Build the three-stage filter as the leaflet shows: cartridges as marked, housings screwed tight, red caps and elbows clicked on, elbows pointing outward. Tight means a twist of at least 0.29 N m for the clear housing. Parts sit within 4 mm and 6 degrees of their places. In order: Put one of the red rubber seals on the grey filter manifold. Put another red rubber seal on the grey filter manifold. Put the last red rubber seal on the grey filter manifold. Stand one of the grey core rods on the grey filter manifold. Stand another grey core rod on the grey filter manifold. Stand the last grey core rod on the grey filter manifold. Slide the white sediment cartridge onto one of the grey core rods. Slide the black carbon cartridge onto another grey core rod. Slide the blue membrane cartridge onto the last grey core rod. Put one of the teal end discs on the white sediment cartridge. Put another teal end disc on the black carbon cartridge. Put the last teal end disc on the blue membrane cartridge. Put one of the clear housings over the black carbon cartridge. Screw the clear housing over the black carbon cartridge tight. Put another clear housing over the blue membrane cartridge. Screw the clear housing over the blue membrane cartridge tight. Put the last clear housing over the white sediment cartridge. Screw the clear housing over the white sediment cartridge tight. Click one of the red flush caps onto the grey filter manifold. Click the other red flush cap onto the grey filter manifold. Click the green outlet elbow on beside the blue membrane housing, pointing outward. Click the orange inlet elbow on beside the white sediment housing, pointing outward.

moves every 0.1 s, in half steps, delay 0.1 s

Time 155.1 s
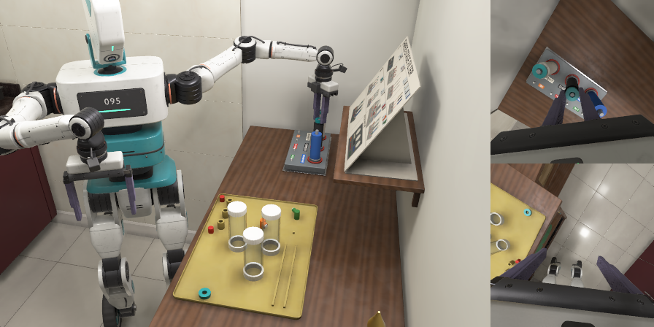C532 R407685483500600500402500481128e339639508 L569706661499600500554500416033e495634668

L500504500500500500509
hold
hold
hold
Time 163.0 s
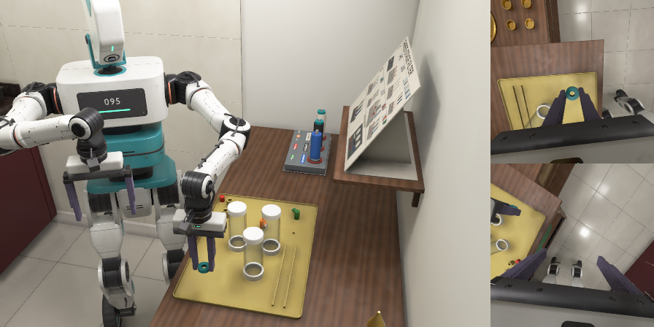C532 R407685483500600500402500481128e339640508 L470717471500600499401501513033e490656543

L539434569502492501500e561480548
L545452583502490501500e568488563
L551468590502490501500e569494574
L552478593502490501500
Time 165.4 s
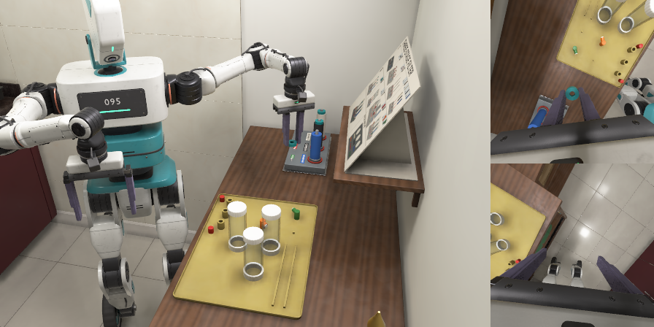C532 R407685483500600500402500481128e339640508 L537690589500600500407500464033e507636657

L554494593501490498500
L554496593501488498500
L554498593503488499500
L552504593503488499500
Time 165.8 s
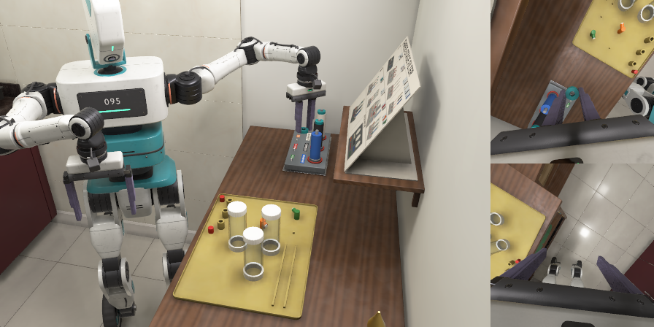C532 R407685483500600500402500481128e339640508 L549689610500600499410500456033e499635665

L550514592501488498500
L548524586501490498500
L539536569501492498500
L527546546501494498500
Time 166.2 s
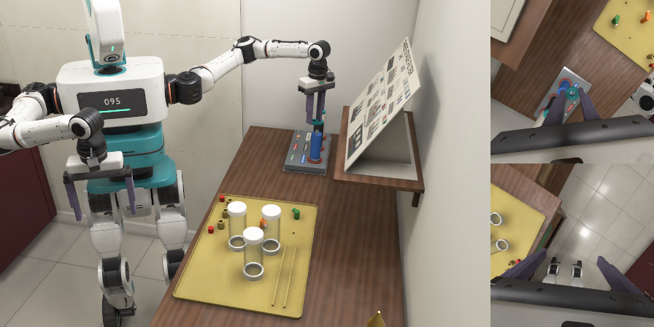C532 R407685483500600500402500481128e339640508 L560691631500600500414499449033e496635667

L516542523
L506532507
L500516500
L500504500
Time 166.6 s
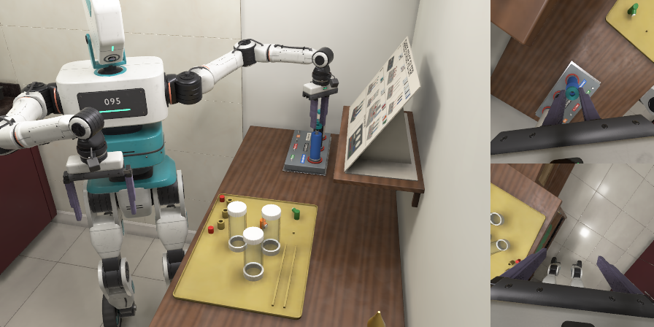C532 R407685483500600500402500481128e339640508 L564700637500600500415500447033e496638668

hold
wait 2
L498502499
L499504497
L500508500
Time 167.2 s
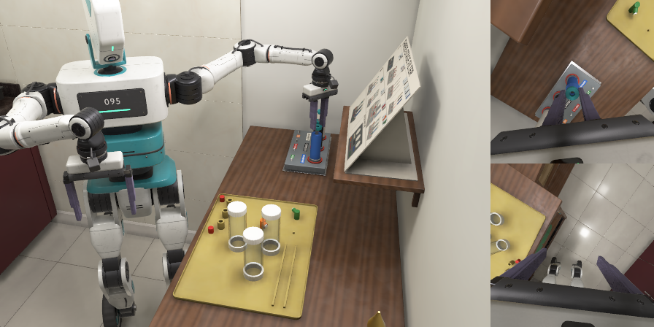C532 R407685483500600500402500481128e339640508 L564701637500600500415500447033e495638668

L500510500
L500510500
L500510500
L500512500
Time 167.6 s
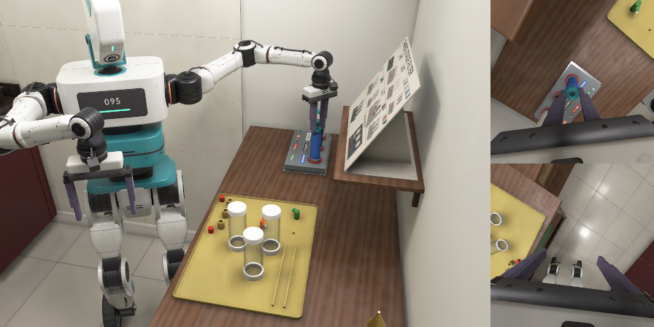C532 R407685483500600500402500481128e339640508 L564703637500600500415500447033e495639668

L500512500
L500510500
L500510500
L500508500
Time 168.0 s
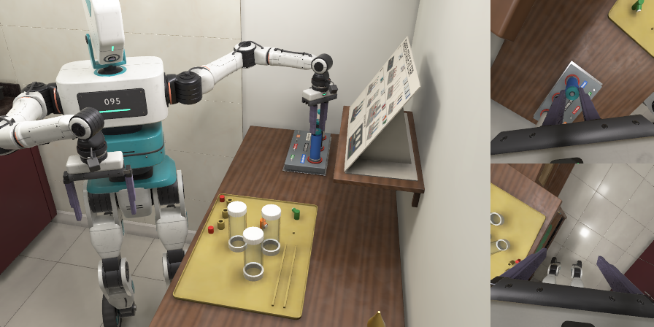C532 R407685483500600500402500481128e339640508 L564705637500600500415500447033e495640669

L500506500500500500514
L500502500500500500509
L500502500
hold
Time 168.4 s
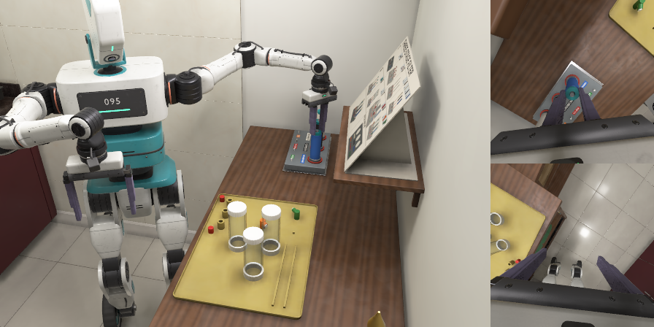C532 R407685483500600500402500481128e339640508 L564707637500600500415500447036e495640669

hold
hold
hold
hold
L499482497e500502500
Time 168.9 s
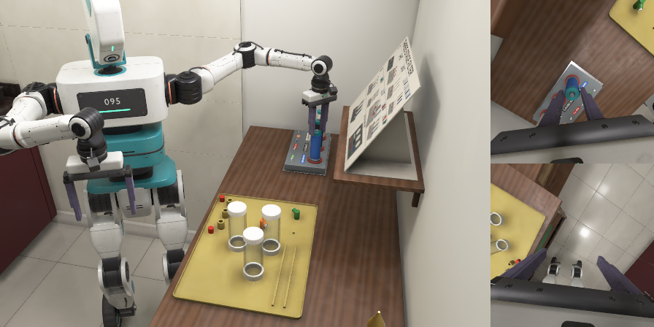C532 R407685483500600500402500481128e339640508 L564707637500600500415500447042e495640669

L496460489500498500500
L487448467502494501500
L473446443502492501500
L465454424500488500500
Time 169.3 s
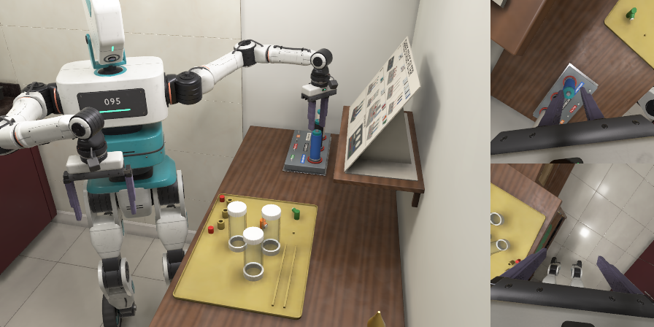C532 R407685483500600500402500481128e339640508 L562698632500600500417501444042e496638668

L460466415500486500536
L456478409499486502500
L455486406499486502500
L453492407499486502500
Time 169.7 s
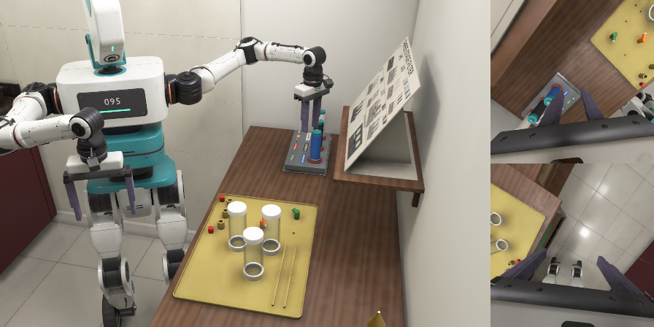C532 R407685483500600500402500481128e339640508 L552691613501600501423501436050e498635665

L452494409499484502500
L450496408497484501500e533506467
L450496408497486501500e536506460
L450496408497486501500e540508452
